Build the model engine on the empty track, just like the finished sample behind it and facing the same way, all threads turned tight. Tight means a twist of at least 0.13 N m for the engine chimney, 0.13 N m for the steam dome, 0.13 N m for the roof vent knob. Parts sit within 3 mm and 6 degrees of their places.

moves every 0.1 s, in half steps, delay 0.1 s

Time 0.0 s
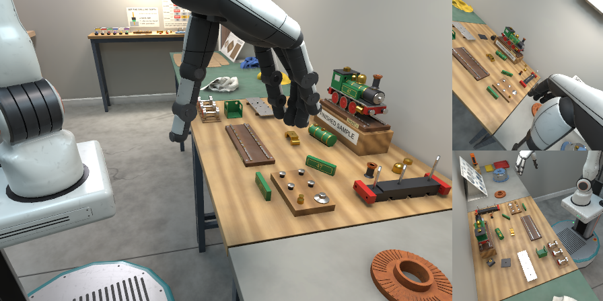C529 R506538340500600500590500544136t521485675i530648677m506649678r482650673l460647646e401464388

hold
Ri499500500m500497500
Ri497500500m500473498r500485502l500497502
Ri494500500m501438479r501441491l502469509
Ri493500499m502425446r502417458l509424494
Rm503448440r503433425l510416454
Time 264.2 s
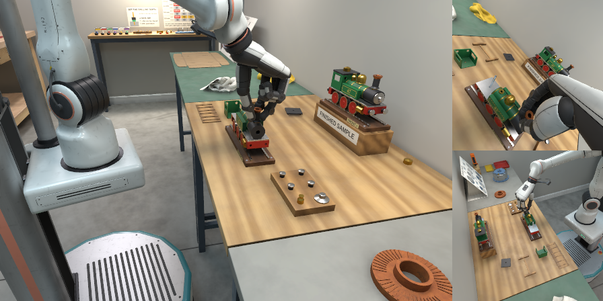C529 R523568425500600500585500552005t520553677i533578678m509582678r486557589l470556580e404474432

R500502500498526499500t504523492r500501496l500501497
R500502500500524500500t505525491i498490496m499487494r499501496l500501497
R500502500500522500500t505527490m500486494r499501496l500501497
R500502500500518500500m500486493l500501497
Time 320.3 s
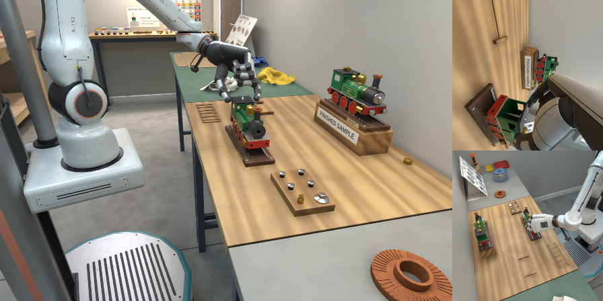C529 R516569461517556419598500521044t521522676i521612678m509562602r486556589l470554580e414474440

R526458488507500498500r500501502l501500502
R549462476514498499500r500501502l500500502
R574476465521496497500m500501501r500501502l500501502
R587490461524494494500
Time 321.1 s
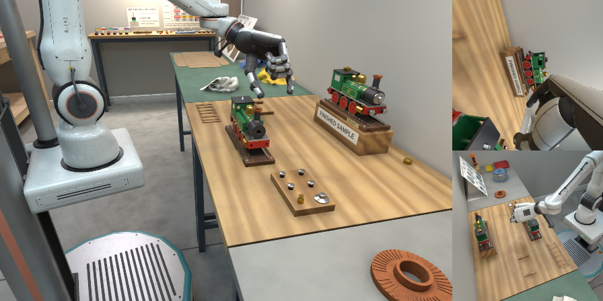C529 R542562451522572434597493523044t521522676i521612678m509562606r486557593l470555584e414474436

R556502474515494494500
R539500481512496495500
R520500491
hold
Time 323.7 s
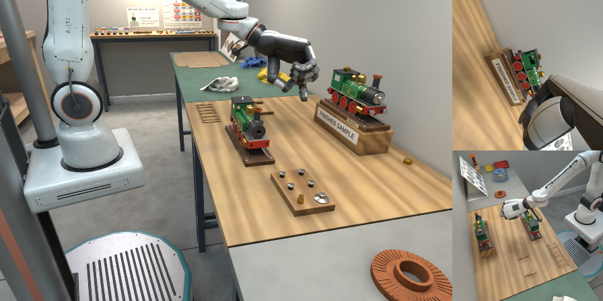C529 R556563446527579445596485525000t535568617i524577679m508562608r486557602l467555594e418475436

R508494494503498500500i501494498l500501494
R524484486507498498500
R545474478513498497500i500498500
R564466470518496497500
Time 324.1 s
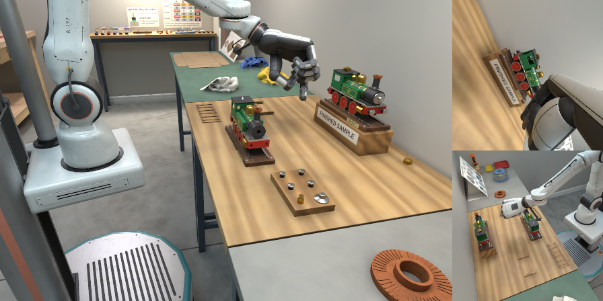C529 R560561444528581448595484526000t530563614i525569677m508562606r486557594l468555585e420475436

R574460465519496495500
R578456463521496494500
R576456465521494494500
R572456464521494494500
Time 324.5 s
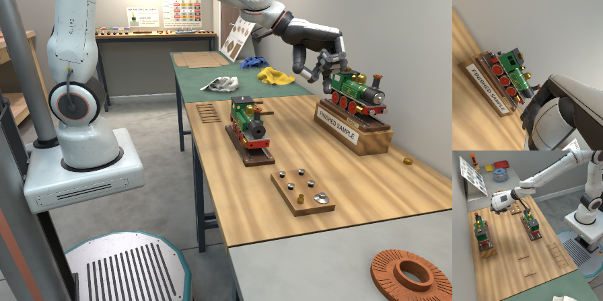C529 R574554439530586459594479526000t530563614i524568677m508562605r486557594l468555585e426476435

R572458464519496493500
R571462465519496493500
R571470465518496494500
R575482463521496494500
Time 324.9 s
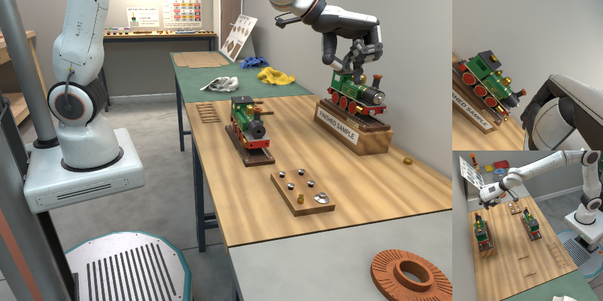C529 R591546432534590473593473526000t530563614i524568677m508562605r486557594l468555585e437479433

R582506461524494494500
R582534461522494492500
R574558465519496493500
R564574470519498493500
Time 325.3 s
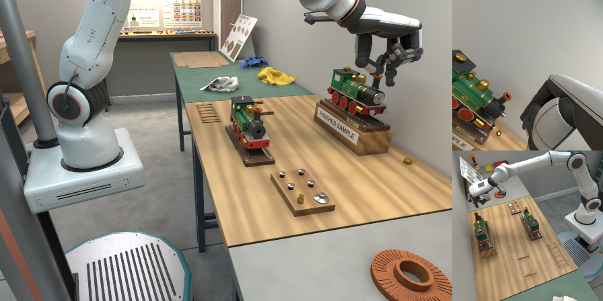C529 R610549424537592490591466524000t530563614i524568677m508562605r486557594l468555585e457490426

R557582475516498493500
R552586478515496494500
R547590482514496493500
R540592484512498495500
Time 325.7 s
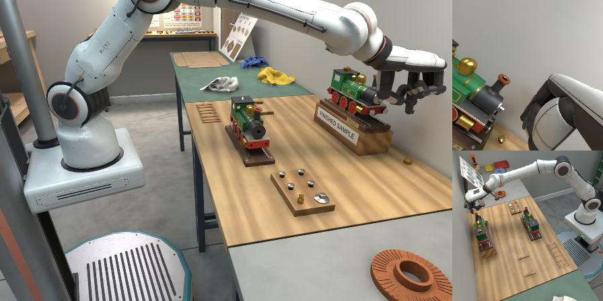C529 R622565419539592501590462522000t530563614i524568677m508562605r486557594l468555585e468499422

R532590487509500495500
R523580491508500496500
R513562497
R504540501
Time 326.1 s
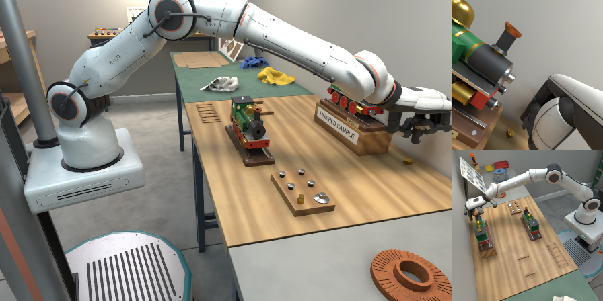C529 R629584416541591508589458520000t530563614i524568677m508562605r486557594l468555585e477511418

R499520502
hold
hold
hold
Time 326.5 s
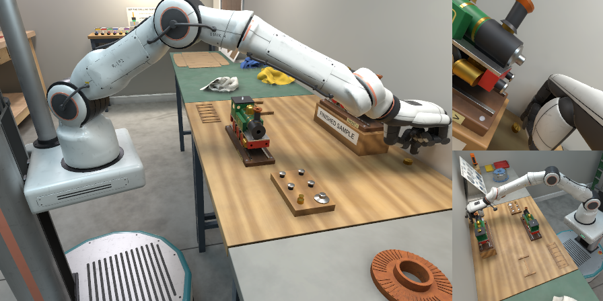C529 R630590416542591508588458520000t530563614i524568677m508562605r486557594l468555585e479514418

hold
R497496503
hold
R497496503
hold
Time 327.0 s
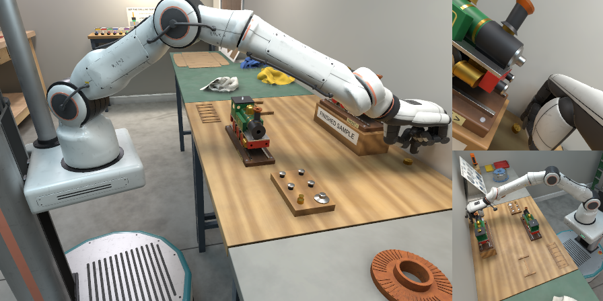C529 R630590416542591508588458520000t530563614i524568677m508562605r486557594l468555585e479514418

hold
R497508500500498500500
R496518499
R496520499
R497512500501500498500
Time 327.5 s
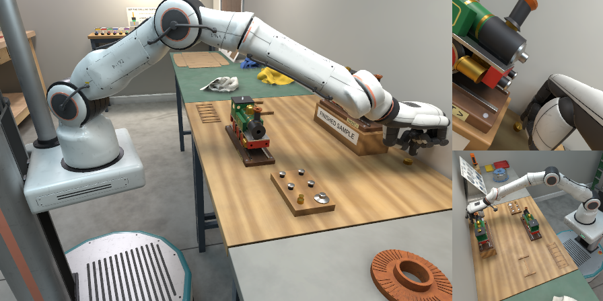C529 R630592416541591509588458521000t530563614i524568677m508562605r486557594l468555585e480514417

R497508500
R493506499
R481502495
R469502490
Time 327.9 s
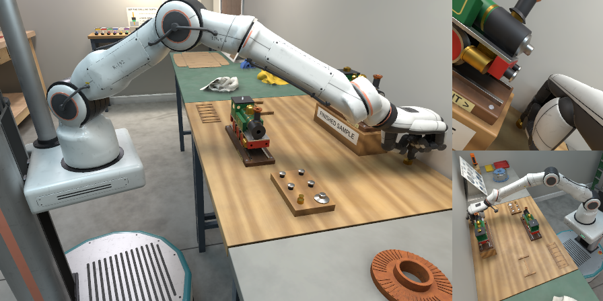C529 R630594416542590509588457520000t530563614i524569677m508562605r486557594l468555585e480515417

R463502488
R463502488
R463500488
R463502488i500498499
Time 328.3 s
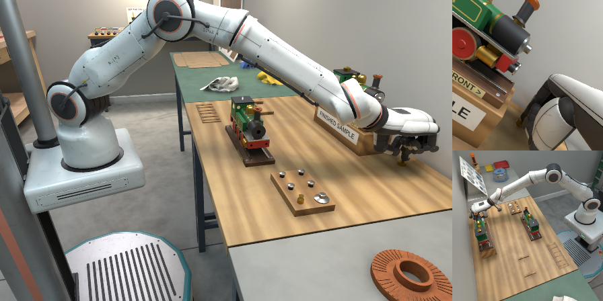C529 R623594414542590509588457520000t530563614i524569677m508562605r486557594l468555585e476509416

R463502488i500497499
R465500489i501496499
R475490492
R487478497i500497499
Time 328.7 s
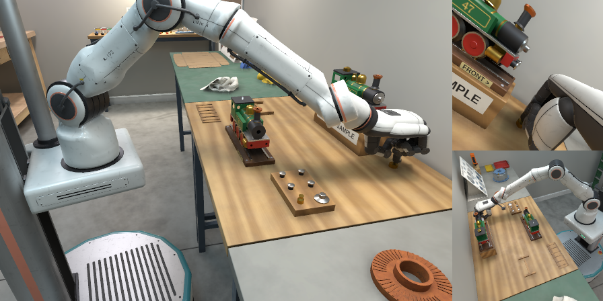C529 R616594411542590509588457520000t530563614i524569677m508562605r486557594l468555585e472505416

R494470501i499501500
R496470502i499503501
R497480500
R497492500
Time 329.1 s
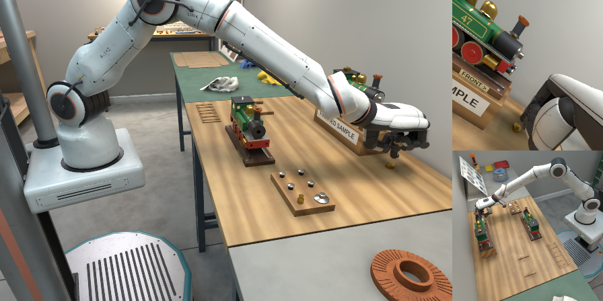C529 R615589411542590509588457520000t530562614i525565676m508562605r486557594l468555585e469502416

hold
hold
R494496501498500506500
R492496501498500512500
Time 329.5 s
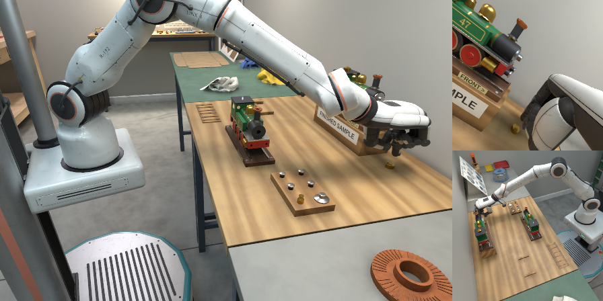C529 R615589411541591509588458521000t530562614i524568677m508562605r486557594l468555585e469502416

R490494499497500516500
R488496498495500519500
R488494498495502522500
R487496497495502522500
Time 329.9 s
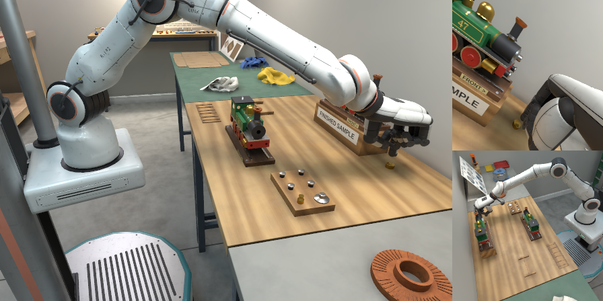C529 R612589410529595506593470521000t530562614i524568677m508562605r486557594l468555585e469502416

R490496497496500517500
R491496498495500512500
hold
R496496502499500502500
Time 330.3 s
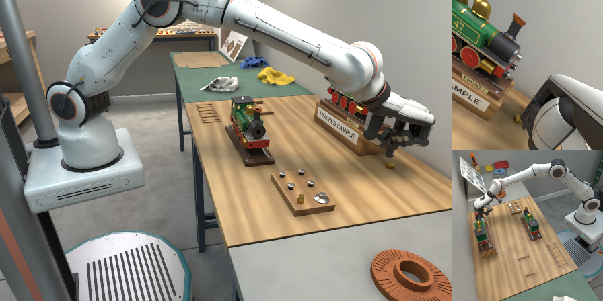C529 R610588409518598503596482521000t530562614i524568677m508562605r486557594l468555585e471503417

R497496500
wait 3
Rt500500502i500502501
Rt499501515i498519504
Rt496482548i497541506
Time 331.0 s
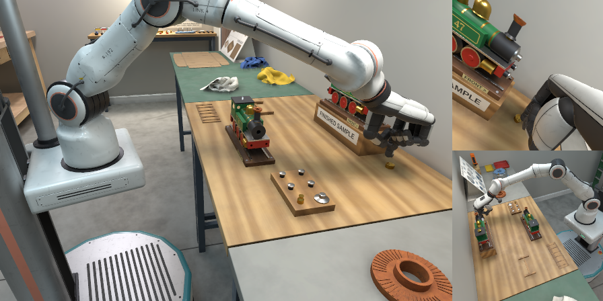C529 R610588409518598503596482521000t530563616i524569677m508562605r486557594l468555585e471503417

Rt492445559i496567501l501500500
Rt494430540i499563495
Rt496447512l501500500
Rt499474498l501500500
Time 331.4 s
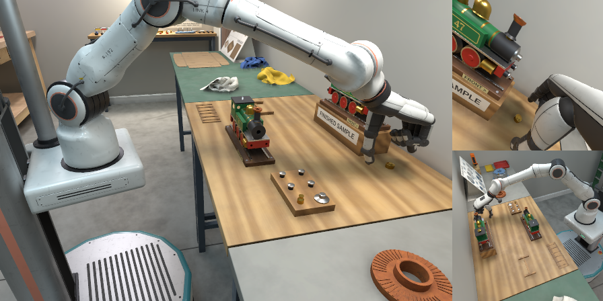C529 R610588409518598503596482521084t522495678i522640679m508562605r486557594l469556585e471503417

Rt499489498i500509498
hold
hold
Rt500499500
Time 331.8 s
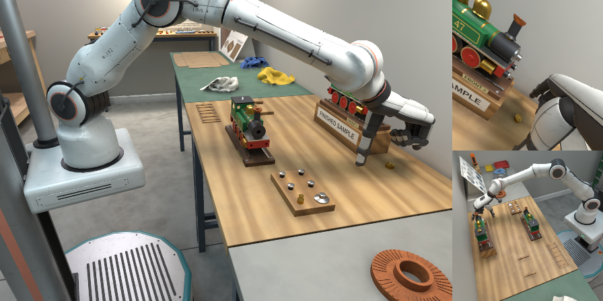C529 R610588409518598503596482521099t521485675i522648676m508562605r486557594l470556585e471503417

hold
hold
hold
hold
R507504504499500507500t500509502i500489502
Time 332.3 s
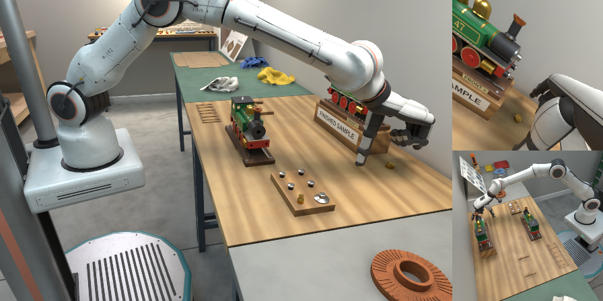C529 R610588409518598503596482521100t521484675i522648676m508562605r486557594l470556585e471503417

R515512504498500514500t500515502i500483502
R519520505497502519500t500515501i500484501
R519520505495502519500t500510500i500488500
R515524504496502515500t500509499i500488500
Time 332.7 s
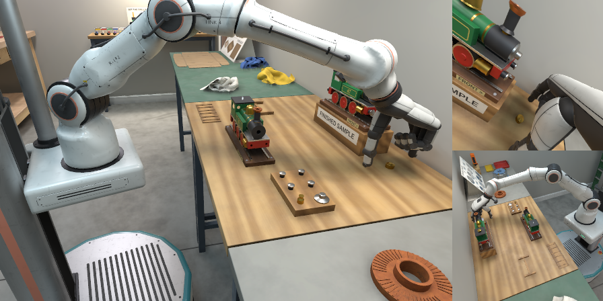C529 R613592410504600501598495521072t522501677i522628678m508562605r486557594l470556585e479514417

R509528502498502509500t500511500i500488500
R503516500497500503500t500511500i500488499
Rt500511500i500488490
R496502502t500509498i500488485
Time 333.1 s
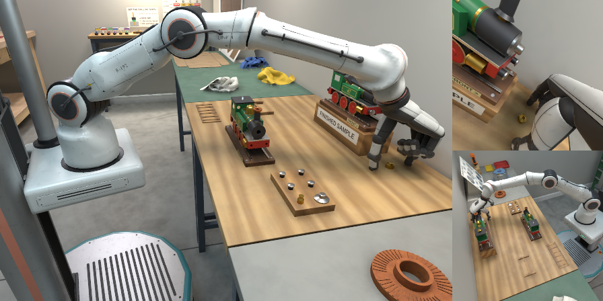C529 R615596410500600500598500520054t522512677i522614677m508562605r486557594l470556585e482519417

Rt500510494i502489482
Rt500511487i502490488
Rt501509485i502491495
Rt500504490i500498499
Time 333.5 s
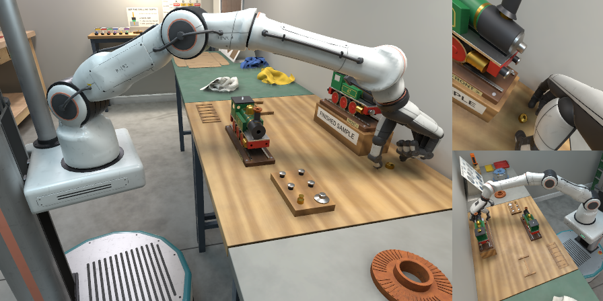C529 R615597410500600499598500520032t522526667i524598657m508562605r486557594l470556585e482519418

Rt501507491i500497500
Rt502510494
Rt500506501i501493498m500500498r500501498l501500498
Rt500498499i500499500m501500500r500500499l501500500
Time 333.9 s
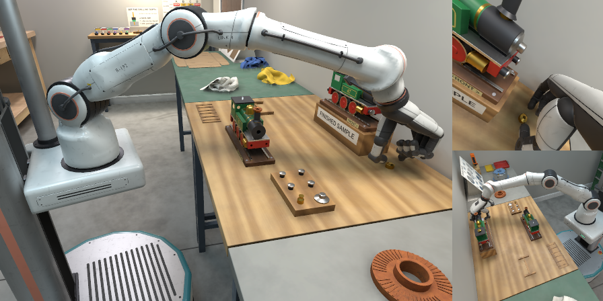C529 R615597410500600499598500520020t524536655i524594657m508562605r486557594l470556585e482519418

Rt500499498m500500501
Rr500500501l500500501
R497500500t501504499
R498510499t501504500
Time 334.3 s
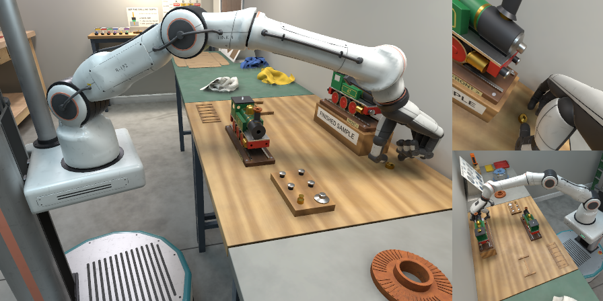C529 R615597410500600499598500520020t523536654i524594657m509562605r486557594l470555585e482519418

R498520499
R497522500t500501500
R499516502
R499508502
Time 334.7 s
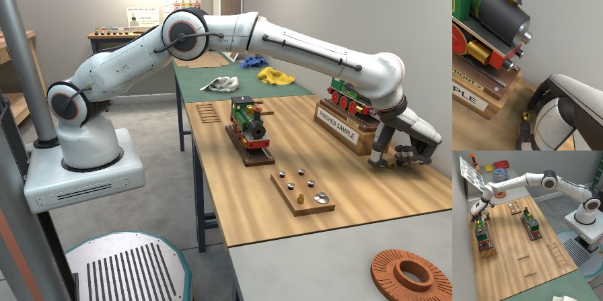C529 R615601410500600499598500520017t524539655i524594657m509562605r486557594l470556585e483520417

hold
hold
R496500502
R496502502500502500500
hold
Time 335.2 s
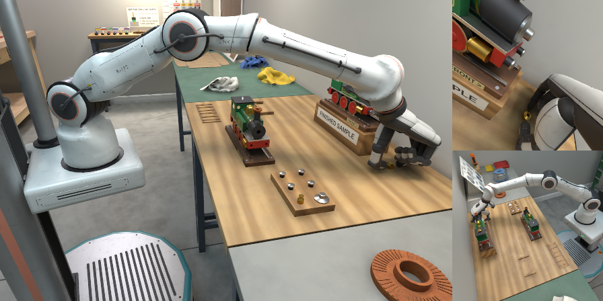C529 R615602410501600499598500520017t524539654i524594656m509562605r486557594l470556585e483520417

R496502502
hold
hold
Rt500504500i500495500
hold
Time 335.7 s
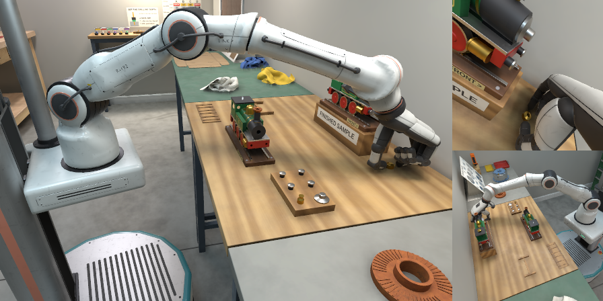C529 R615602410501600500598499519017t524539654i524594656m509562605r486557594l470556585e483520417

Rt500504500
Ri500496500
Rt500502500i500496500
Rt500502500i500496501
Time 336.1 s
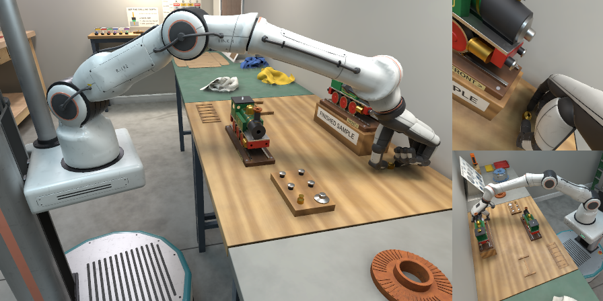C529 R615602410501600500598500519009t524544655i525588656m509562605r486557594l470556585e483520418

Rt500503500i500496501
Rt500503500i500496501
Rt501500500i500498500
Rt500501499i500498499m500500499r500500499l500500499
Rt501503498i501496498m500500496r500500496l501500496
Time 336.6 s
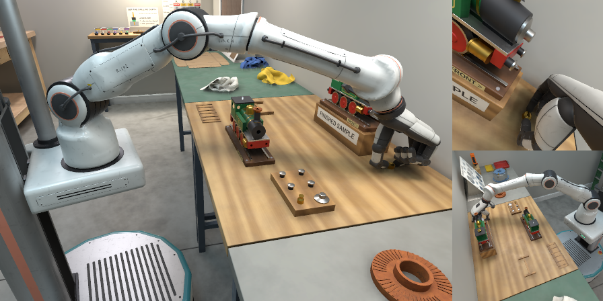C529 R615602410501600500598499519007t525546655i525586657m509562605r486557594l470556585e483520418

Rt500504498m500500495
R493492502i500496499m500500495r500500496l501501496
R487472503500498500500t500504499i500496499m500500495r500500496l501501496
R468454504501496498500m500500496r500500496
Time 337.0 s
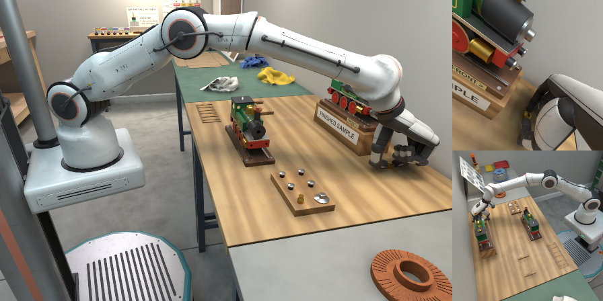C529 R614601411500600500598500520005t524546654i525585656m509562599r486557589l470556580e482519418

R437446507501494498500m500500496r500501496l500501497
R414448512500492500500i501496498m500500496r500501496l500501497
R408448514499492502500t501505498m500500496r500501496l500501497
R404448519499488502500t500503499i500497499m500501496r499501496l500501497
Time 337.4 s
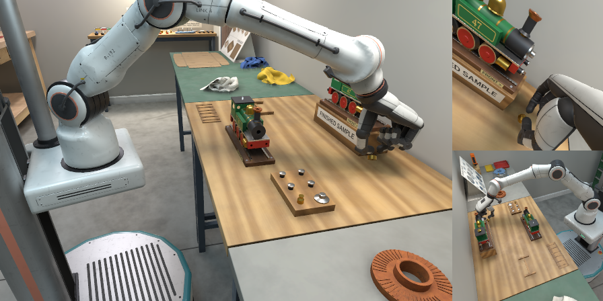C529 R600591412502600500597498524001t525549653i526582655m509562593r486558584l470558576e472504419

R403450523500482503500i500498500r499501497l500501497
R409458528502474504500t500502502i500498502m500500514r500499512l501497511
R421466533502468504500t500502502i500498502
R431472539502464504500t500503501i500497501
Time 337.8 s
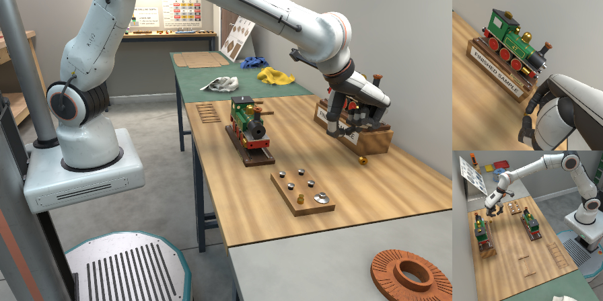C529 R578580419503600499591498542000t525553654i526579656m509561602r486557591l470555583e452487422

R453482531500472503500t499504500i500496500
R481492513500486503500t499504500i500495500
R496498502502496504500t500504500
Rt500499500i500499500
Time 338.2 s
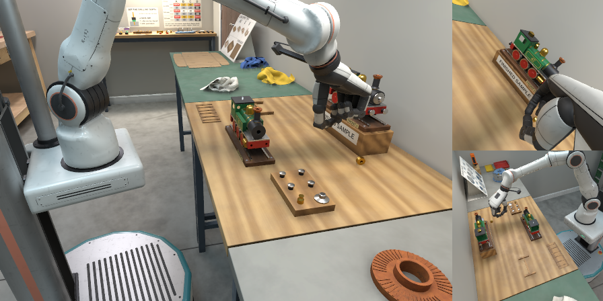C529 R572578423502600499585499553000t524556655i526576657m509562605r486557594l470555585e449485422

Rt501502499i501497498m500500499r500500499l500501498
R498498499498504499500t501501498i501498498
R501500496500510497500t500494501i499506500l500500499
R505504491501518498500t500486501i498515500m500500501r500500501l500500501
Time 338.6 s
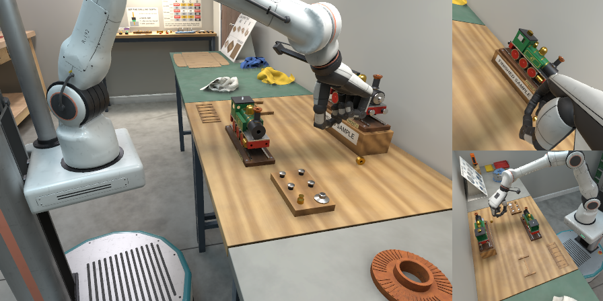C529 R573578422502600499587499550000t525555654i527576656m509562604r486557593l470556583e449485422

R509508486500526500500t500484501i498515500
R513508485500532500500i498512500
R517510483500534500500m500500501
R528518482498534499500
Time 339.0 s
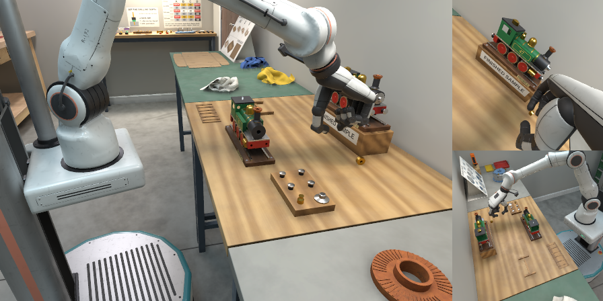C529 R576581419501600500596499529016t525540655i524593656m509562605r486557594l470556584e449485423

R548528483498534499500i500501500
R565536484498532499500
R575540485498524499500
R567540488498516496500
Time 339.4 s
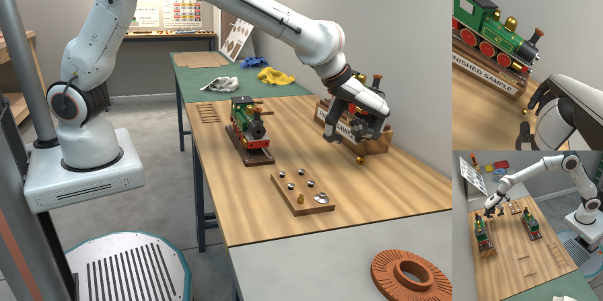C529 R587587415501600500600499509017t525539655i524594657m509561606r486557594l470556584e456489423

R544538495498510496500
R520528498498506496500
R506512499
R500502500
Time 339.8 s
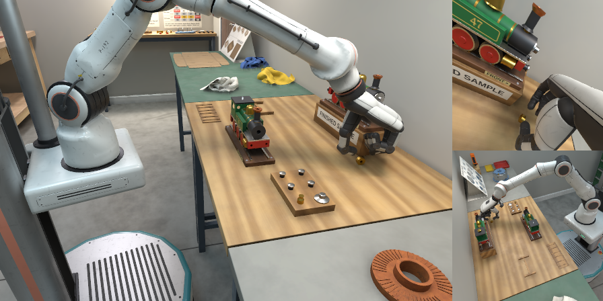C529 R596595414501600500600499502017t525539655i524594657m509562606r486557594l470556584e465497423

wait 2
R497498500500500500500
R497500500
R499510502
R499522502500502500500
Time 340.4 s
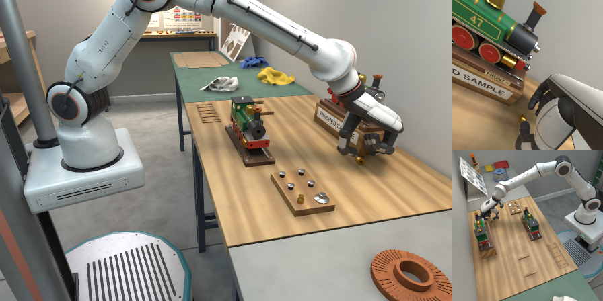C529 R596595414502600499600498502017t525539655i524594657m509562606r486557594l470556584e465497423

R499524502
R497520500
R497516500
R498514499
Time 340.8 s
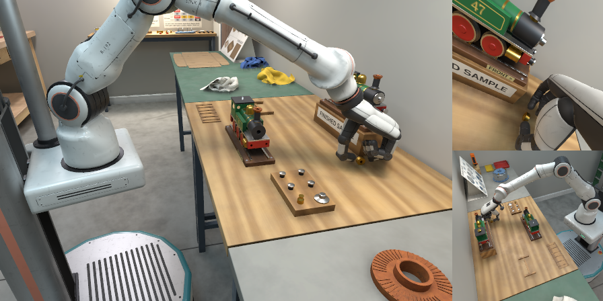C529 R596600414502600500600498501017t525539655i524594657m509562606r486557594l470556584e467498423

R498506499
hold
hold
hold
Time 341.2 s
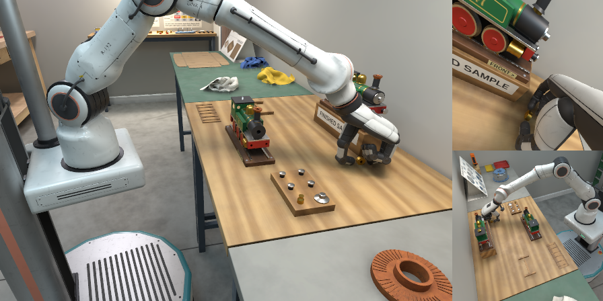C529 R596602414502600500600498501017t525539655i524594656m509562606r486557594l470556584e467499423

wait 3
R498500499
hold
Rt499499500
Ri499501501
Rt500505500i500496501
hold
R497500500i500495500
Rt500502500i501495500
Ri501495500
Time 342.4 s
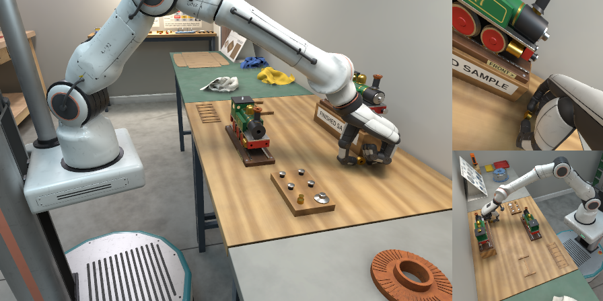C529 R596602414502600500600498501010t525544655i525590657m509561606r486557594l470556584e467499423

Rt500502500i501495500
Rt500503500i500495500
Rt500499500i500499500
Rt500502498i500498499m500500498r500500498l501500499
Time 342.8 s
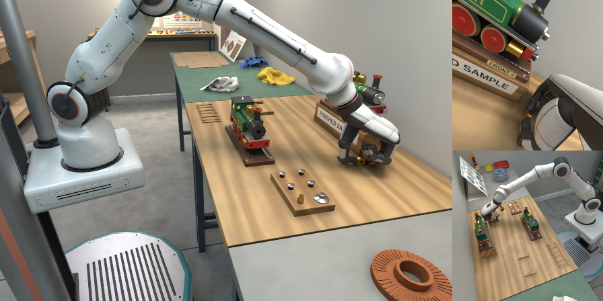C529 R596602414502600500600498501007t525545655i525585657m509561606r486557594l470556584e467499423

Rt500503498i500497498m500499495r500500496l501500496
R497494500r500500496
R497486495t501504499i501496499m500500495r500500496l501501496
R495480481500502500500m500500495r500500496l501501496
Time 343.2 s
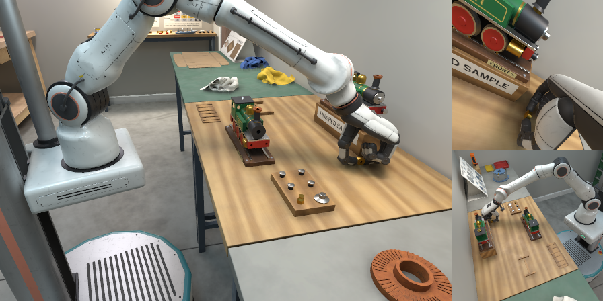C529 R596602414502600500600498501006t524545654i525585656m509561601r486557590l470556581e467499423

R492486460500506500500m500500495r500500496
R488494443500508500500t500505498i500496498m500500496r500501496l500500497
R486498436500508500500m500500496r499501496l500500497
R486498436500508500500i501495498m500500496r499501496l500501497
